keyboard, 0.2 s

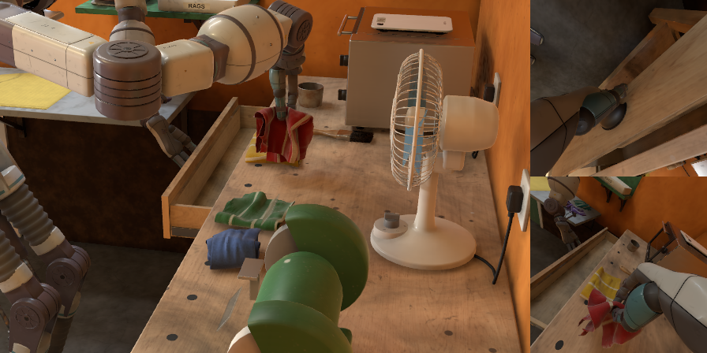R 46 607 1688, -2 99 -10, 19 11 98, 4, tips 23 49 151, 30 73 153, 6 75 153. L -180 839 2055, 87 -14 -47, -6 -98 17, 0, tips 83 -118 98, 33 -101 130, 7 -105 138. Base. Camera 1614, 0 42 91, 100 -1 0

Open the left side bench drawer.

R> a12 r1 x4 L> a3 f1 w1
